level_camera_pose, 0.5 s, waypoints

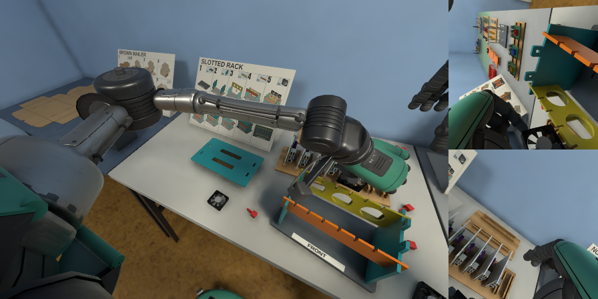R 310 174 225, 0 100 0, 46 0 89, 96, tips 15 -12 123, 21 106 124, 4 106 125, -13 107 122, -28 104 102. L 276 314 228, 39 75 54, -76 -8 65, 32, tips 18 -11 125, 16 -70 126, 6 -45 62, -10 -43 56, -22 -42 51. Base. Head 28 37. Camera 1287, -4 69 72, 100 6 0
R578544306500600500546500589096t500500500i500500500m500500500r500500500l500500500 L569578307539575554424492565032t500500500i500500500m500500500r500500500l500500500 B500500500 E500500

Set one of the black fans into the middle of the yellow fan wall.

L569586305537575555424490565016t500481498i502518495m500501501
